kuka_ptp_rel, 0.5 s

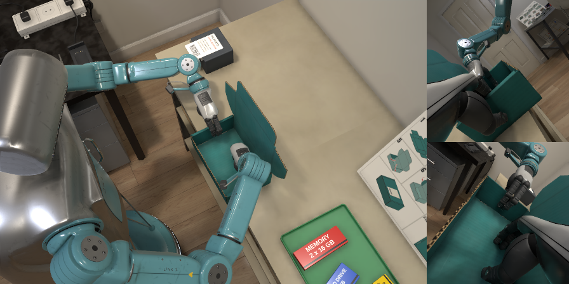R joints 51 21 -51 82 66 -66 -38, 514 -52 18, 1 0 -100, 24 97 0, 48, tips 15 15 125, 21 79 126, 4 78 126. L joints 41 25 -33 78 92 -72 -72, 493 88 35, 0 -38 -93, -2 93 -38, 4, tips 15 -38 122, 18 -56 124, 4 -57 124. Torso joints 280. Base. Camera 267 -524 1209, 16 44 -89, 90 -44 -6

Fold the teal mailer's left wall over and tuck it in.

R: PTP_REL {A1 0.07, A2 -0.09, A3 0.00, A4 -0.18, A5 0.03, A6 -0.01, A7 -0.07}
R: GRIP(44.9)
R: SET_index({index_x 0.1, index_y -1.3, index_z -0.5})
L: PTP_REL {A1 7.54, A2 -0.58, A3 -10.96, A4 4.99, A5 -17.30, A6 -3.35, A7 17.31}
L: GRIP(0.0)
L: SET_middle({middle_x -0.3, middle_y 0.5, middle_z -1.0})
